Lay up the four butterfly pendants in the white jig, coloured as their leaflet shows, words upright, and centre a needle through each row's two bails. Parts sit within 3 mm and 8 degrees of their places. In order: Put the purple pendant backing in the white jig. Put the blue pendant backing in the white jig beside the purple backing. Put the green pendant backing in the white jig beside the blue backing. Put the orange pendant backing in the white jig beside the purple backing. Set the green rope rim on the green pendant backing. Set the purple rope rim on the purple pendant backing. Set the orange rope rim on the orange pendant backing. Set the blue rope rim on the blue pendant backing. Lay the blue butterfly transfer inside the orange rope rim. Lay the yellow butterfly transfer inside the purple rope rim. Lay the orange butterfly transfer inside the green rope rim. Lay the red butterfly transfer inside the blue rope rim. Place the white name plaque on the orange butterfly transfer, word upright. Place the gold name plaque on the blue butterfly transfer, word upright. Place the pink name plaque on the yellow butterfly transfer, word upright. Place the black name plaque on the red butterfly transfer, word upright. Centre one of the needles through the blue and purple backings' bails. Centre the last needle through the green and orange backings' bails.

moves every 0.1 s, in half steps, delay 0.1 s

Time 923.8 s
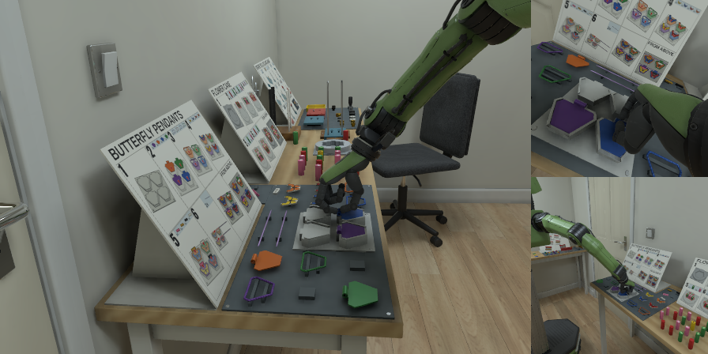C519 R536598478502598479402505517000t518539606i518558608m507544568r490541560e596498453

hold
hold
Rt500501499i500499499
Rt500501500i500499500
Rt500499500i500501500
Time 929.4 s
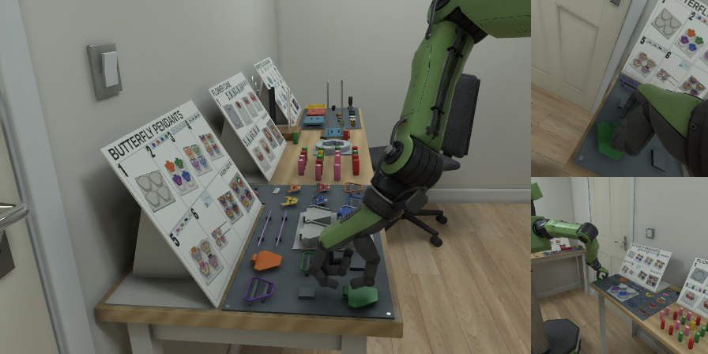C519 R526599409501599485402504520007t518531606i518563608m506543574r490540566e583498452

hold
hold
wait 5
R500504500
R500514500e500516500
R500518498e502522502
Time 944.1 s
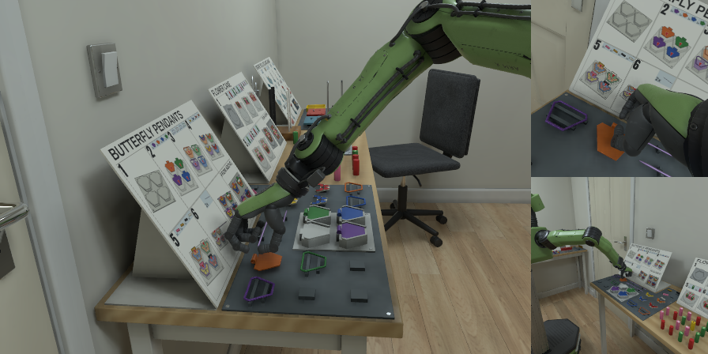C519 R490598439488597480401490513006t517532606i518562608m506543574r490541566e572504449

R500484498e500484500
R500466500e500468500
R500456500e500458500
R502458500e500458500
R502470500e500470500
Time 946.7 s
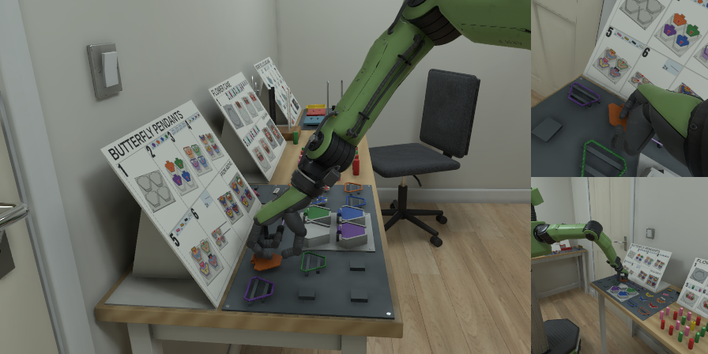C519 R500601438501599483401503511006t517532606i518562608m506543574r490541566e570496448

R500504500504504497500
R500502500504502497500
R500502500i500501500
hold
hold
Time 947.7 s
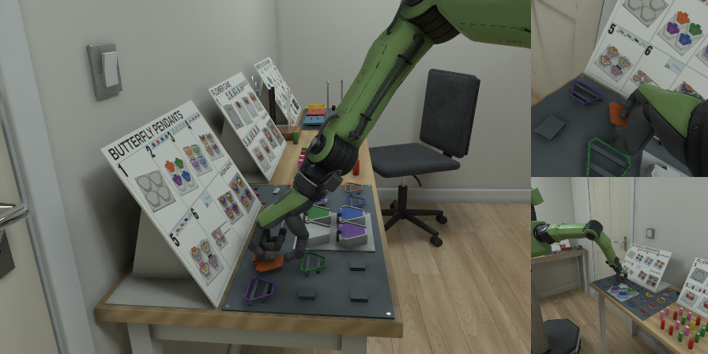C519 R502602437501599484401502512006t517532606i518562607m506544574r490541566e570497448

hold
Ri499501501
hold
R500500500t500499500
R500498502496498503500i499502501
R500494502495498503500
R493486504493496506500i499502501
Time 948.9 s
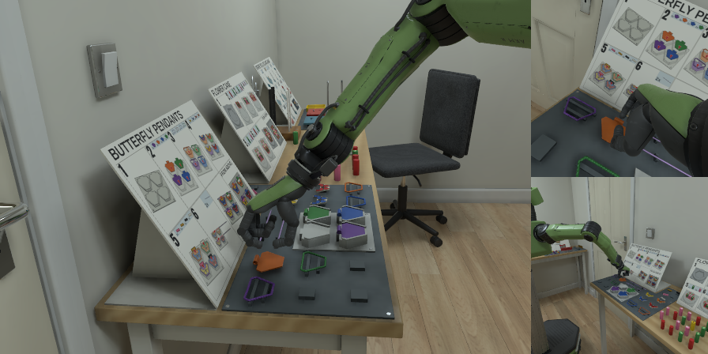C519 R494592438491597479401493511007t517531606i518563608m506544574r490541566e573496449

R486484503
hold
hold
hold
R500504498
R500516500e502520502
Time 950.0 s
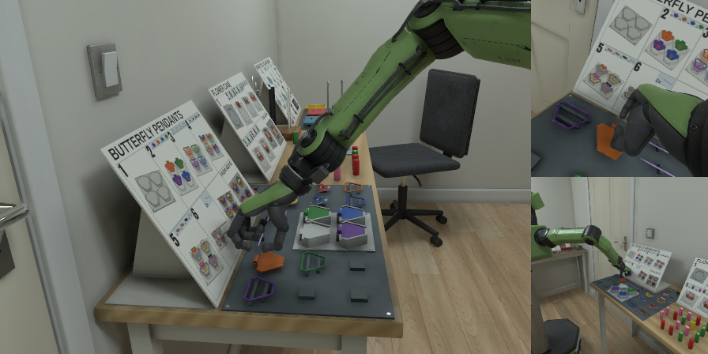C519 R491598438488597480401491512007t517531606i518563608m506544574r490541566e573504449

hold
R502498500500500500500
hold
hold
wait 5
R498504500505502497500
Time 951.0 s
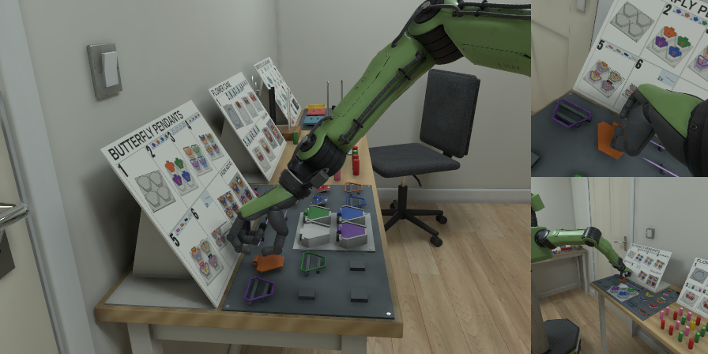C519 R491599438488597480401490512007t517531606i518563608m506544574r490541566e573504449

R498510498509506494500
R497512496509506494500
R498510498507504494500
R498508500505504495500
R498508500503504495500
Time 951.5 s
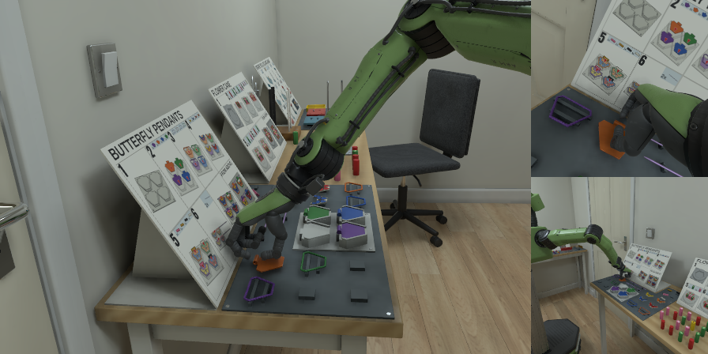C519 R491601438492599486401494515007t517531606i518563608m506544574r490541566e567501446

hold
hold
hold
R502500500t500499501
R502498498500498502500
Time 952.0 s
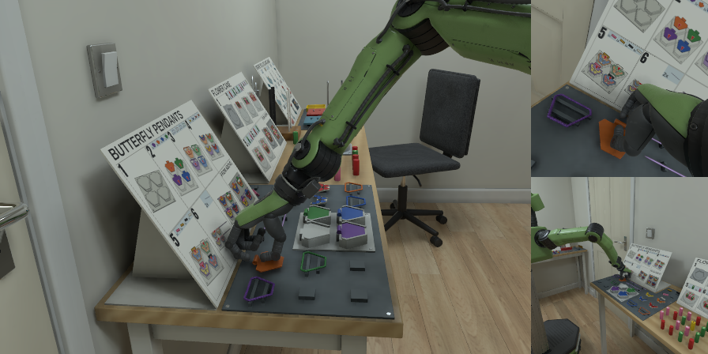C519 R490602438494599487401496517007t517531606i518563608m506544574r490541566e565500445

hold
hold
R500500500
Rt500504500i500495500
Rt500505500
Ri500495500
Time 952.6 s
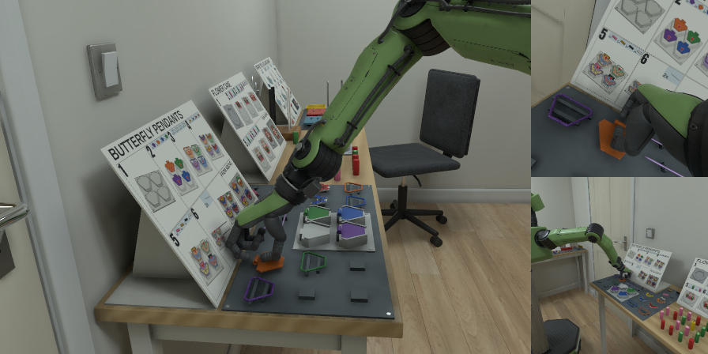C519 R490601438493599488401495516005t517532606i518561608m506544574r490541566e566500446

Ri500495500
Rt500501500i500495500
Rt500501500i501495500
Rt500502500i501495499
Rt500499500i500499499
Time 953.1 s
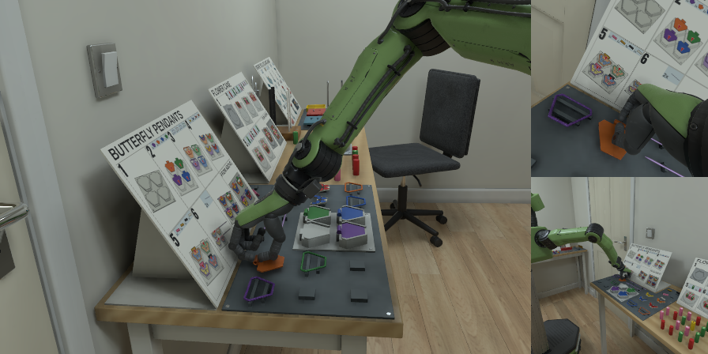C519 R490602438493599488401495516000t517536606i519555609m506543574r490541566e566500446

Rt500501498i500497497m500500499r500500499
Rt501504497i501496496m500500497r500500497
Ri501496498
Ri501495498m500500497r500500497
Rm500500497r500500497
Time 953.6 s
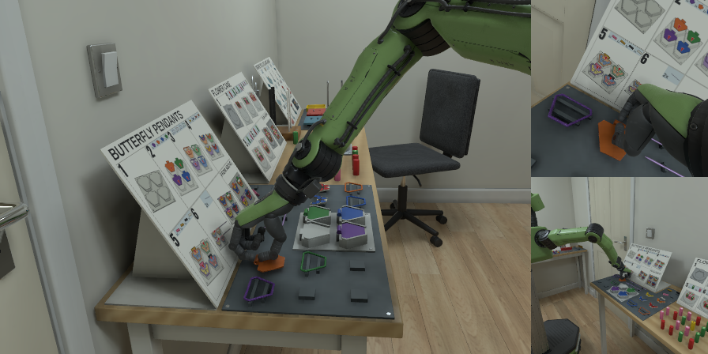C519 R490602438493599488401495516000t518535606i519554608m506544572r490541563e566500446

Rm500500497
Rm500500497r500500497
R500498500
R500488500m500500497r500501497e500488500
R500472500e500472500
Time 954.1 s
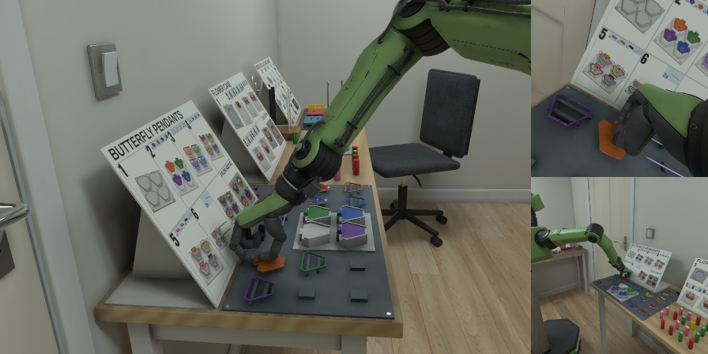C519 R490601438493599487401495516000t518535606i519554608m507544568r490541559e566500446

R502456500m500500497r500501498e504462501
R502446500e507458505
R502442500m500501498r500501499e507456503
R502446500e504456501
R502450500e500456500
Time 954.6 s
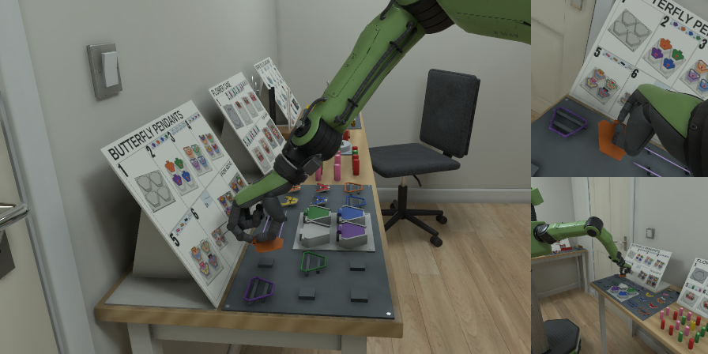C519 R490589438492599487401494515000t518535606i519554608m507544564r490542556e567488446

R504456499e498454498
R504466499e493458497
hold
hold
hold
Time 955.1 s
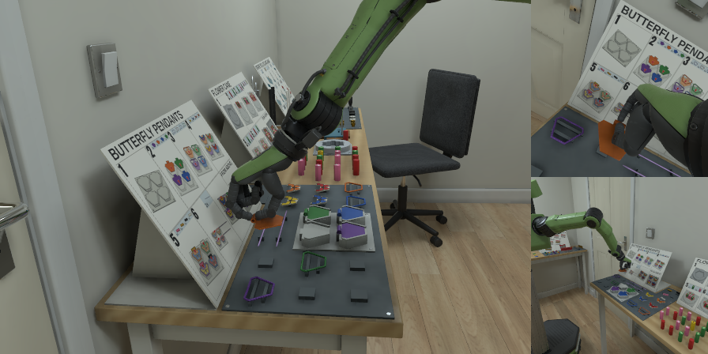C519 R491581438493599488401495516000t518535606i519554608m507545563r490543556e566480446

hold
hold
hold
R500496500
R500494500
R500494498
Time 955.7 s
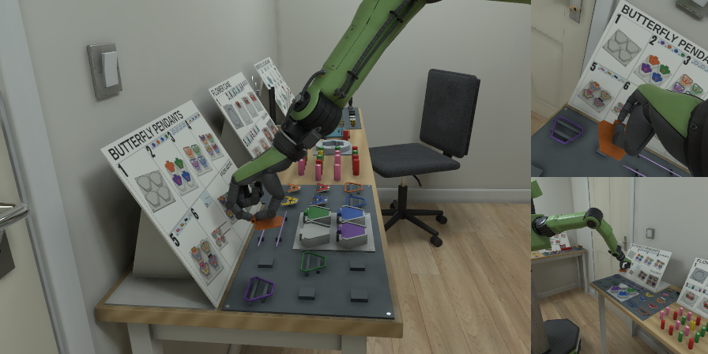C519 R490581438493599488401495516000t518535606i519554608m507545563r490543556e566480446

hold
hold
R509508514498500498500
R521516530
R534526546495498497500
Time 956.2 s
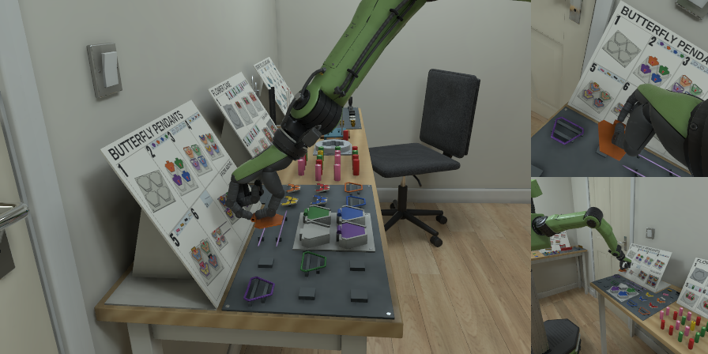C519 R492582440494599487401496516000t518535606i519554608m507545563r490543556e568482447

R544532554495498495500
R553536558495498495500
R557536558495498495500
R558534551495498497500
R555532546495500497500
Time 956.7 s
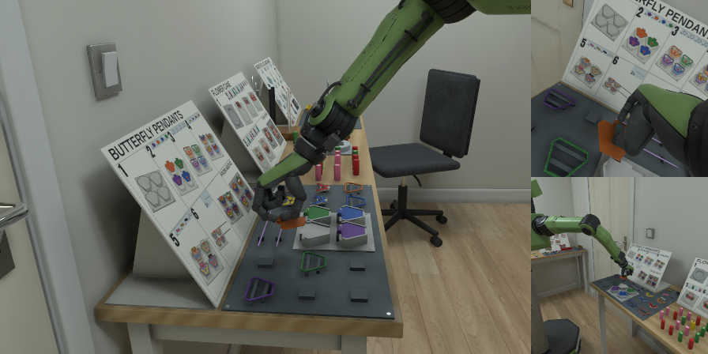C519 R503589453497598482401500514000t518535606i519554608m507545563r490543556e577489451

R544524534495500497500
R531518522
R517510511
hold
hold
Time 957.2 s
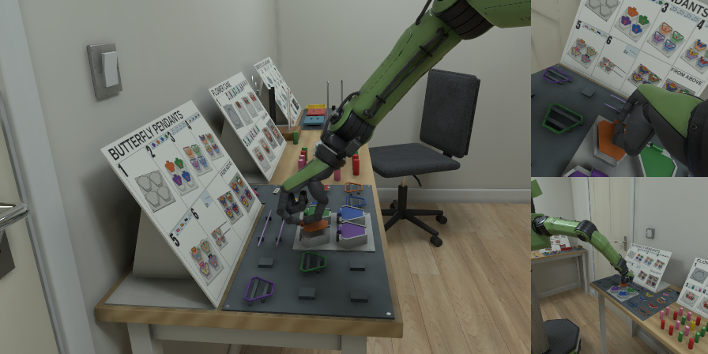C519 R514595461499598479401502514000t518535606i519554608m507545563r490543556e585495452

hold
hold
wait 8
R500506498505502503500
R500510498509504504500
R500510498509506504500
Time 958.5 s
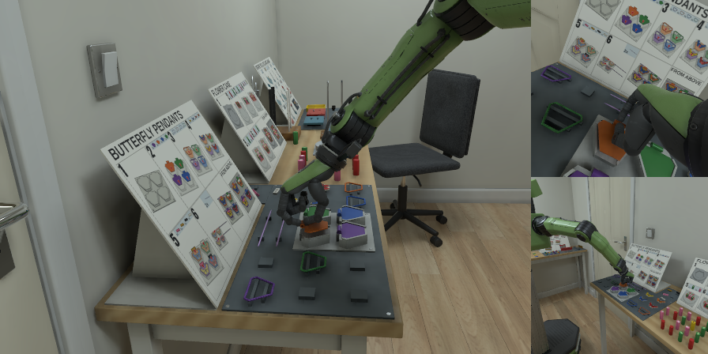C519 R514597461497598482401500515000t518535606i519554608m507545563r490543556e586496453

R498508498507504505500
R500506498505504503500
R500504500505502503500
R500502500502502502500
hold
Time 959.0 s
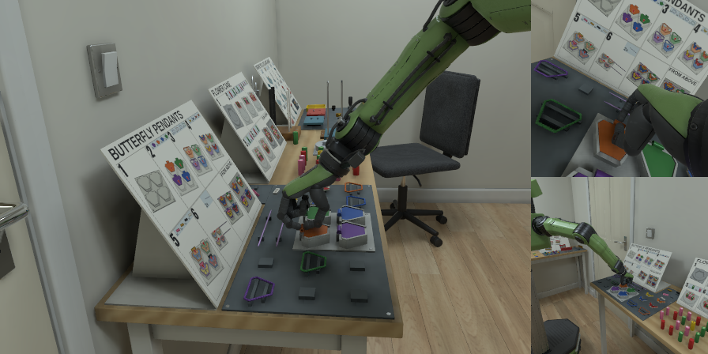C519 R513598461494599487402496518000t518535606i519554608m507545563r490543556e588498453

hold
hold
Rt500502499i500498498
Rt501500500i500499500
Rt500498500i500502500
Rt500497500i500503500
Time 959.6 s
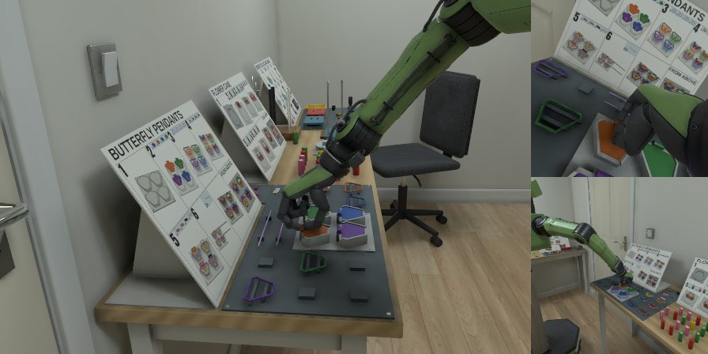C519 R513598461494599487402496518000t518535606i519554608m507545563r490543556e588498453

Rt500496500i500505500
Rt500498500i499506500m500499504r500499504
Rt500500501m500500506r500498506
Rm500500506r500498506
Rt500501500m500500506r500499505
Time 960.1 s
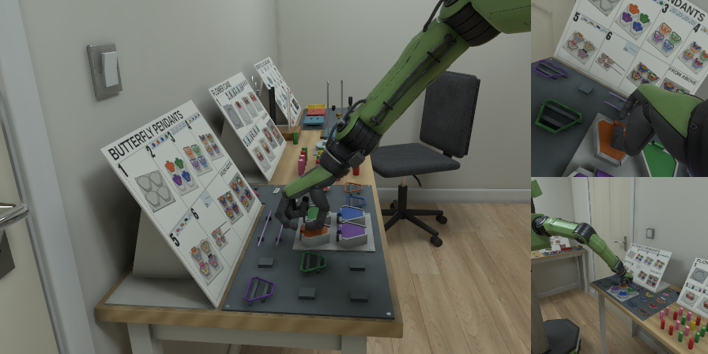C519 R513598461494599487402496518005t518532606i518561608m507544568r490541561e588498453

Rm500500502r500500504
Rm500500502
Rm500500502
hold
R500494500
R500484500m500500501e500484500
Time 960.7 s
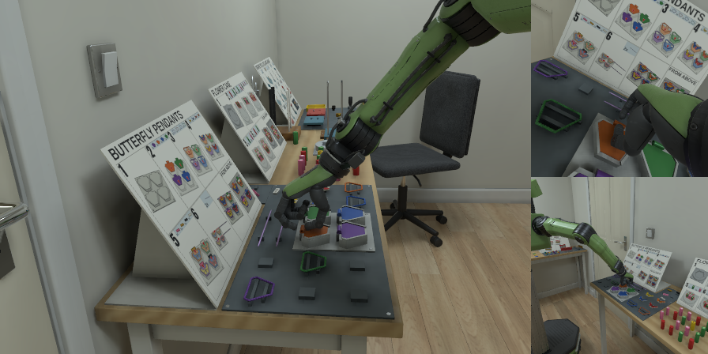C519 R513598461494599487402496518005t518533606i518561608m507544573r490541566e588498453

R502472500e500472500
R502470498e500470500
R502482498e500482500
hold
hold
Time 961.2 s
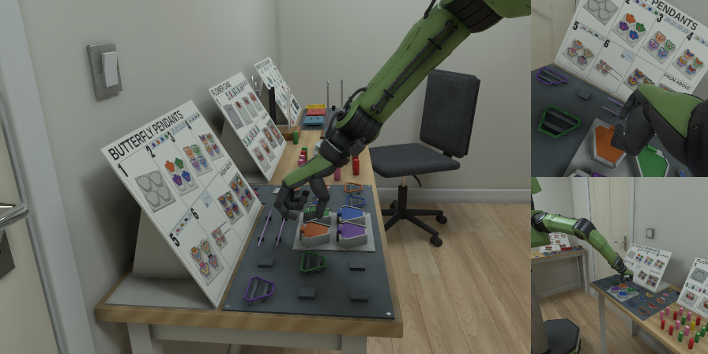C519 R513593461494599487402496518005t518533606i518561608m507544574r490541566e588493453

hold
hold
R503500485493496497500t500501500i500499499
R510504467489494496500t500502500i500497499
R514516442489496496500t500500501i500499500
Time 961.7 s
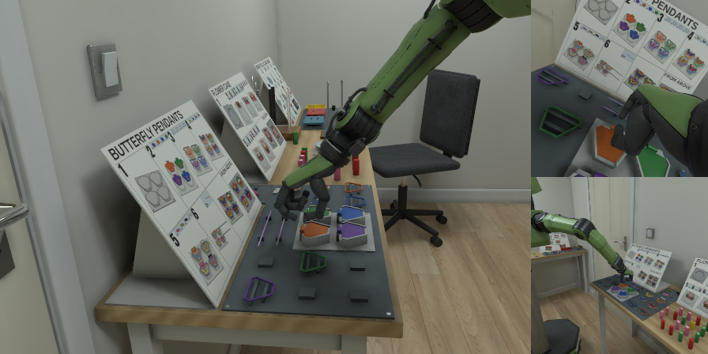C519 R514593459495599484401498517004t518533606i518561608m507544574r490541566e588492453

R520524422493502497500t500502499i500498499m500500499
R525526413498506498500t499500500i500501500m499500500
R527522415500506500500t499500500
R523514432502506500500t500499501i500501501m500500501
R516506452
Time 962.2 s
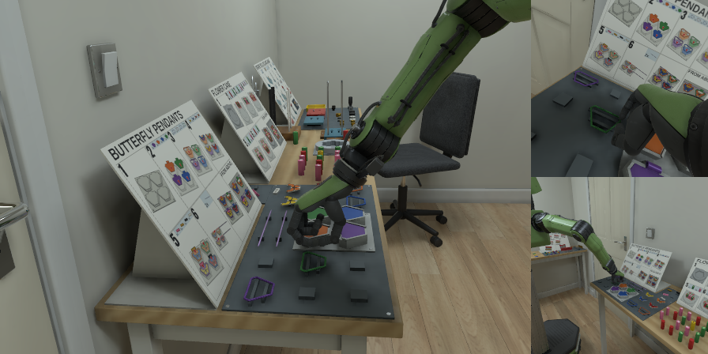C519 R519598440496598480402500519003t517534606i518560607m506544574r490541566e592496453

R509502476
hold
hold
R500500500
hold
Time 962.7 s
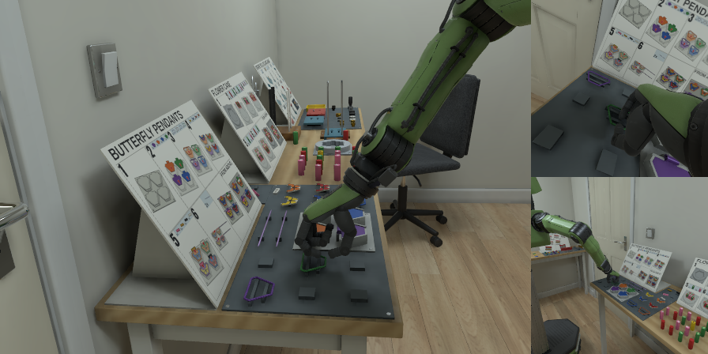C519 R522599434496598481402500520003t518534607i518561608m507544574r490541566e593497453

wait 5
R500506500e502508500
R500516500e502518500
R500520498e502522500
hold
hold
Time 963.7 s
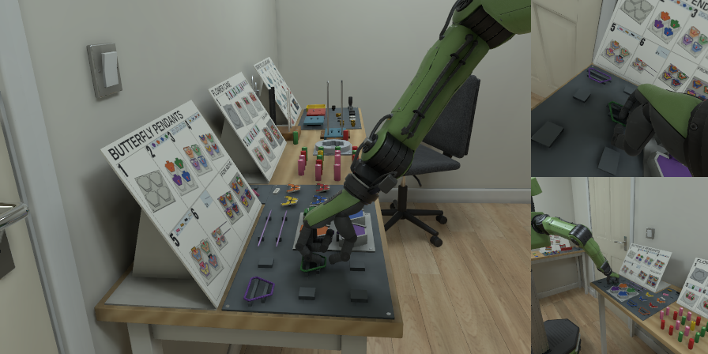C519 R522602434496598481402500521003t518534607i518560608m507544574r490541566e594500453

hold
R500500500
hold
Rt500503500i500496500
Rt500505500i500495500
Ri501495500
Ri501495500
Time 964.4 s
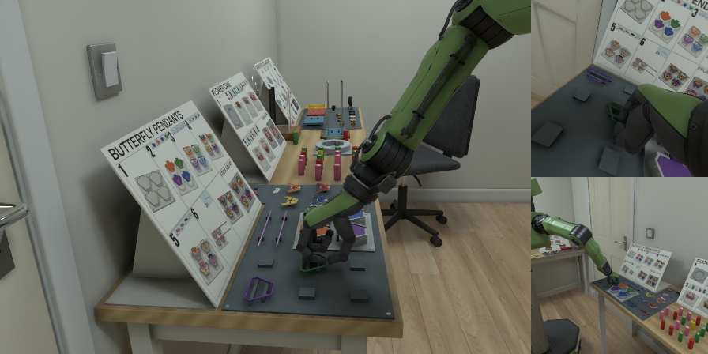C519 R522602434496598481402500520000t518538607i519556608m507544574r490541566e593500453

Ri501495500
Rt500501499
Rt500499499i500499499
Rt500502498i500498498m500500499r500500499
Rt501505497i501496497m500500497r500500497
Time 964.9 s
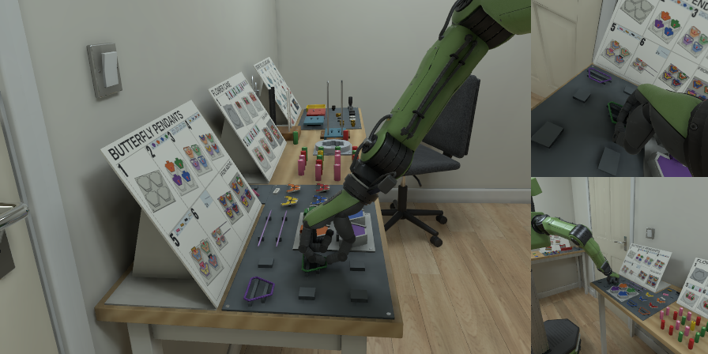C519 R522602434496598481402500520000t517538606i519553608m507544574r490541566e593500453

Rt501506497i501495497
Rm500500497r500500497
Rt501506497i501494497m500500497r500500497
Rm500500497
Rm500500497r500500497
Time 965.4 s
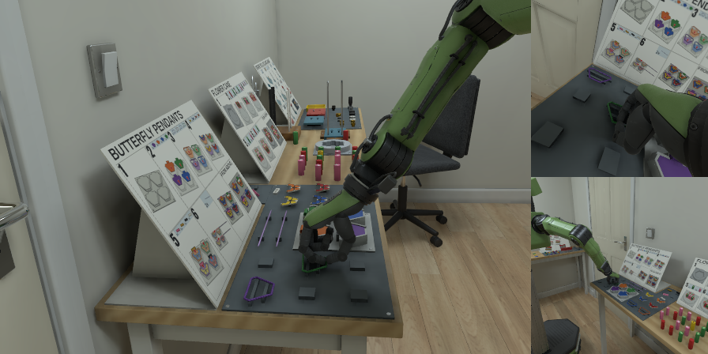C519 R522602434496598481402500520000t518538606i520552608m507544569r490541561e593500453

hold
Rm500500497r500501497
R500492500e502494500
R500476500m500500497r500501498e502478500
R500460500e500462500
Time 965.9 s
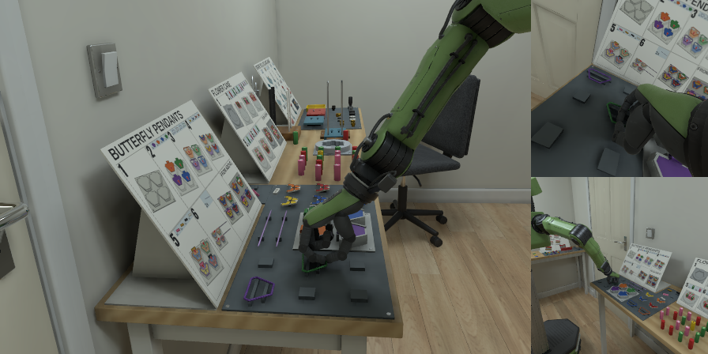C519 R521600434496598481402500520000t518538606i521552608m507544565r490542557e593498453

R500452500e500454500
R502456500t500507497m500501498r500501499e504458499
R502470500e504472499
hold
hold
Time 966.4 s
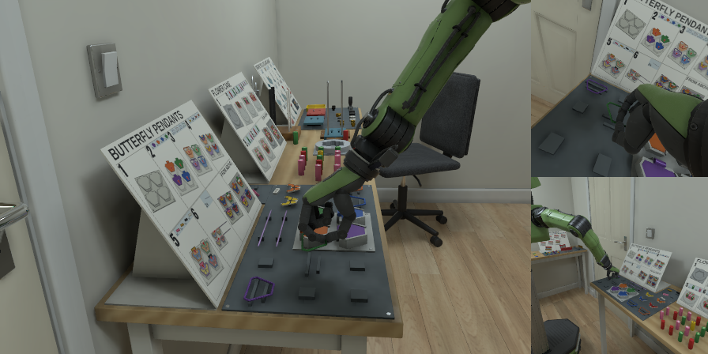C519 R522591434496598481402500520000t518538607i521552609m507545562r490543556e594489453

hold
R498498498
hold
R501500504
R503504526500502498500
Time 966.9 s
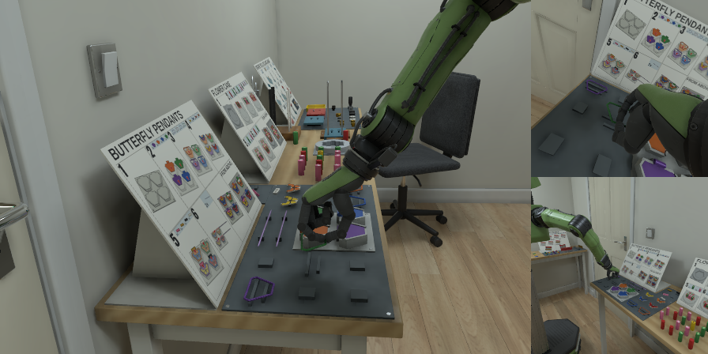C519 R521591434496598481402500520000t518538607i521552609m507545562r490543556e593489453

R505508554497502495500
R509510580494502493500
R512506598494502493500
R518498607494504493500
R525488607494504493500
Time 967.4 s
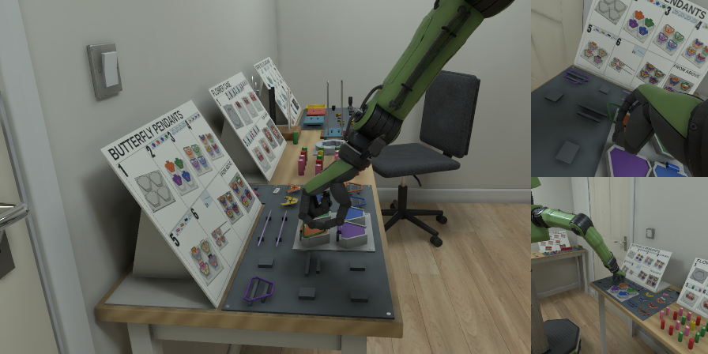C519 R525593456501597477403507523000t518538607i521552609m507545562r490543556e591487453

R527480601496504493500
R528474592496502493500
R523476571497502495500
R518480547497502496500
R511488522
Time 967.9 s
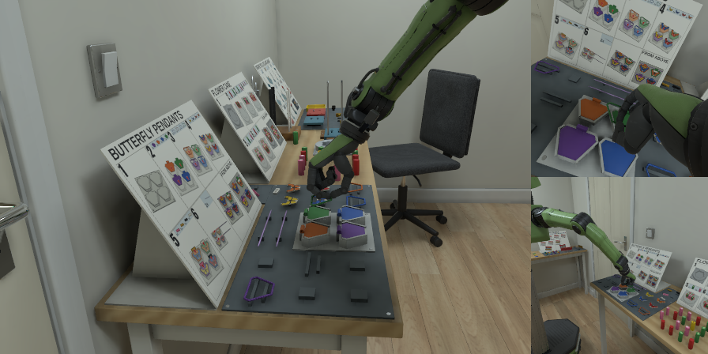C519 R531587477506596472404513524000t518538607i521552609m507545562r490543556e590486453

R503496505
hold
hold
R500502500
R500512500t501506496i500494495e500514500
R500528500e500530500
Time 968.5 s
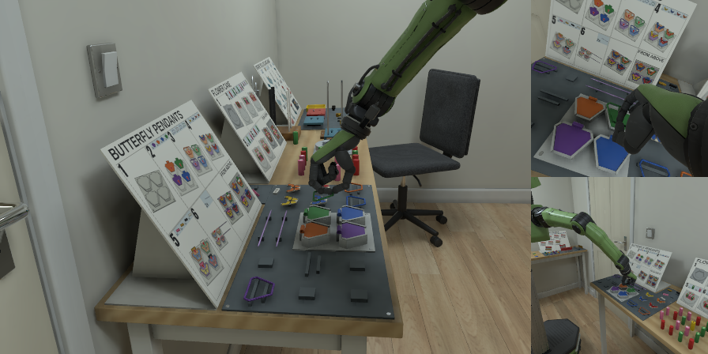C519 R532587478506596473404513525000t518538607i521552609m507545562r490543556e590487453

R498540500e500540500
R498538500e500540500
R498528500e500528500
hold
hold
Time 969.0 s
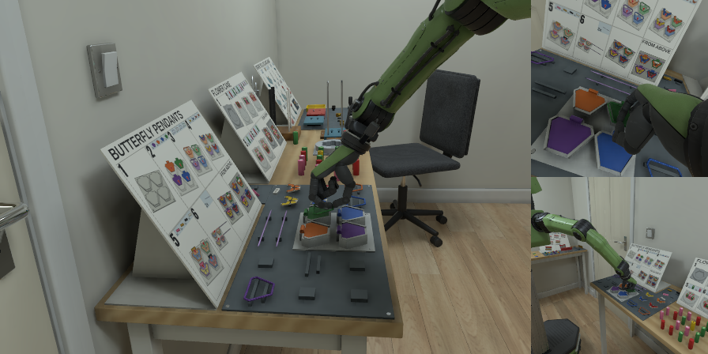C519 R532595478506596473404513524000t518538606i520553608m507545562r490543556e590495453

hold
hold
hold
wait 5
R495498503502500502500
R489496508507502503500
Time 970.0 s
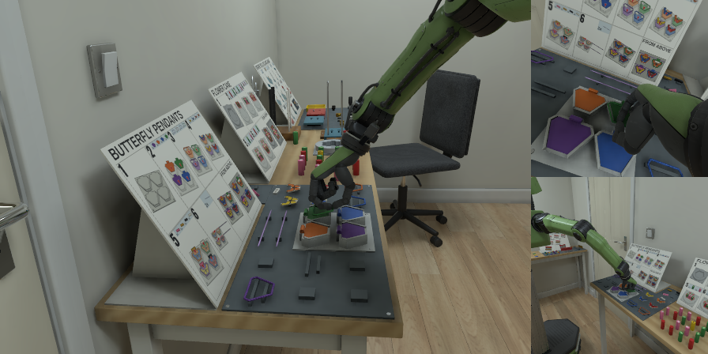C519 R531595478506596473404512525000t518538606i520553608m507545562r490543556e590495453

R488496509507502503500
R491496506506500501500
hold
hold
R500500498
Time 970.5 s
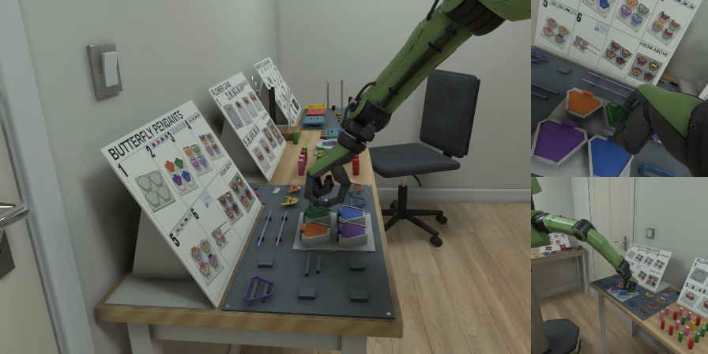C519 R529595480505597477404510526000t518538606i520553608m507545562r490543556e589494453

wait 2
R500506500e500508500
R500516500e500518500
R500520500e500522500
R500512500e500514500
hold
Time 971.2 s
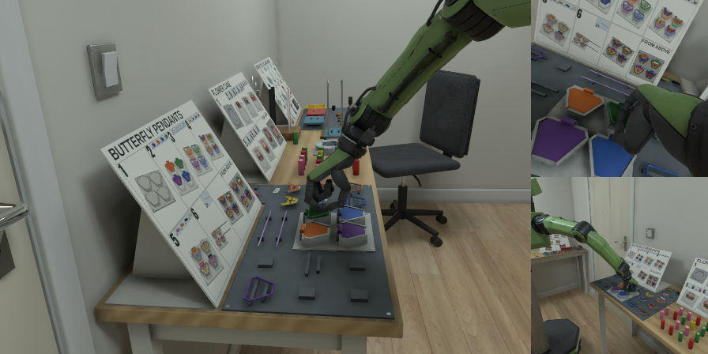C519 R529598480505597477404510526000t518538606i520552608m507545562r490543556e589497453

hold
Rt501505498i500495497
Rt501502499i500498499
Rt500499500i500501500
Rt500498500i500502500
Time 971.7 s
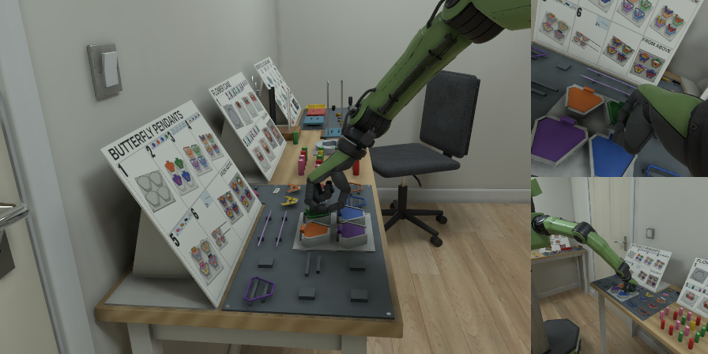C519 R529598480504597477404510526000t518538607i520552608m507545562r490543556e589497453

Rt500496500i500504500
Ri500506500m500499504r500499503
Rt500498500i499505500m500498507r500499505
Rm500498508r500499506
Rm500500506r500499506
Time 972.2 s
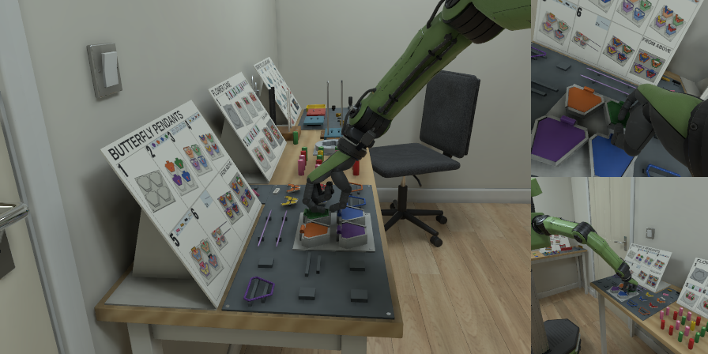C519 R529598480505597477404510526002t518534606i519559608m507543568r490542559e589497453

Rm500501505r500499505
hold
Rr500499502
hold
hold
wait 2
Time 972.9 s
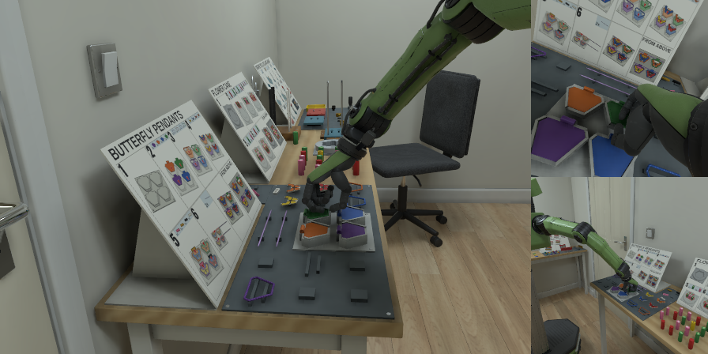C519 R529598480505597477404510526002t518534606i519559608m507544574r490540566e589497453

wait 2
R498492498496498499500i499501500
R492484493492496500500
R479484476490494500500
R462488453492494502500
R449492433495496505500
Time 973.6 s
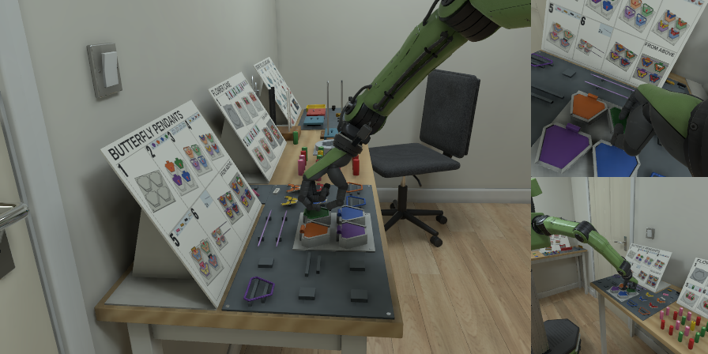C519 R525595474505596471403512521003t518534606i518560608m507544574r490540566e586496453

R445494422497496507500
R446494417500498508500
R447492415502500510500
R449486415504500509500
R453480414506500509500
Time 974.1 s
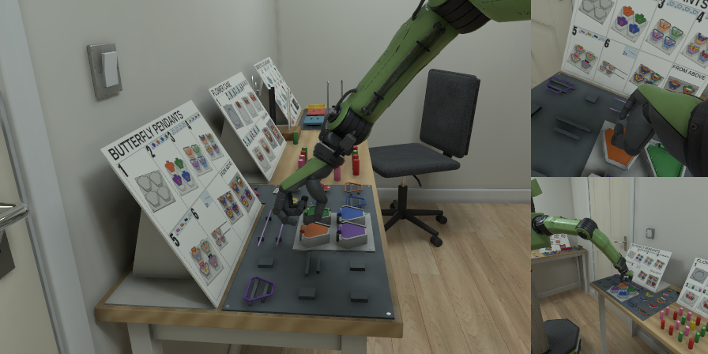C519 R510593452499596472402505520003t518534606i518560608m507544574r490540566e582492452

R457474411506500509500
R463470410506500509500
R467464411506500509500
R471460412506502509500
R478456415506502509500
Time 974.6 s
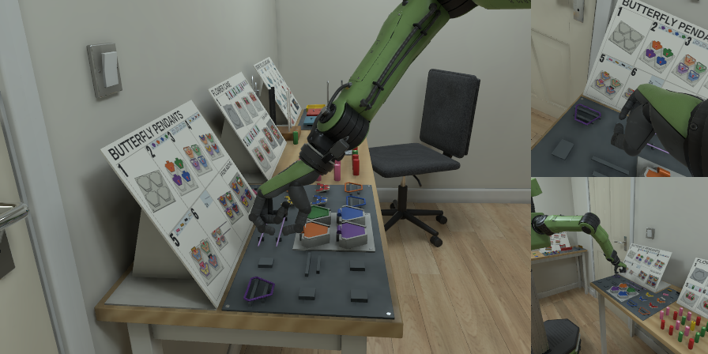C519 R500584429491597478402496520003t518534606i518560608m507544574r490540566e575485450

R486458421506500507500
R491466437
R495478456
R497490476500500500500
hold
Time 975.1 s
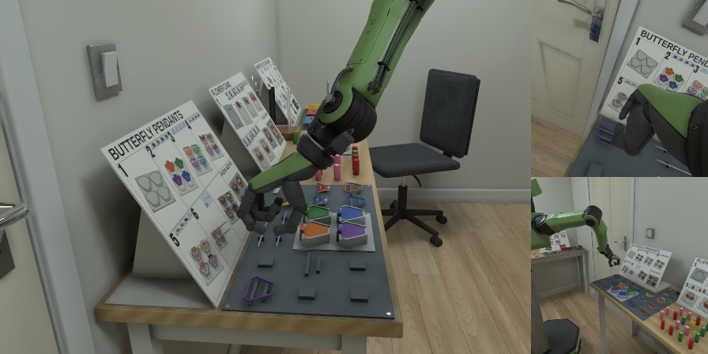C519 R497577414488598481402492520003t518534606i518560608m507544574r490540566e567477446

hold
hold
hold
R500500500
R500508500e500508500
R500524500e498522500
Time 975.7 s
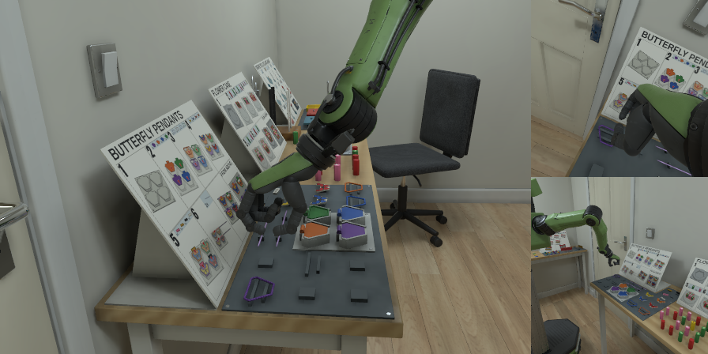C519 R498577414488597481402492520003t518534606i518560608m507544574r490540566e568478446

R500540500e498536498
R500552500e493542497
R498558498e489540494
R498554498e493542495
R498552498e496542499
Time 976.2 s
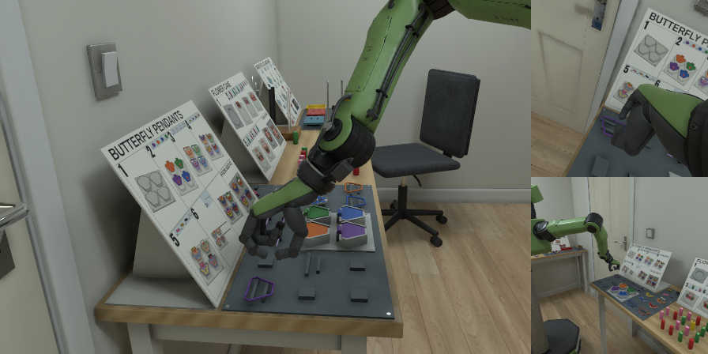C519 R498590414490598481402494520003t518534606i518560608m507544574r490540566e566489446

R498548498e500544500
R498542498e504546501
R497530496e509540504
R500514498
hold
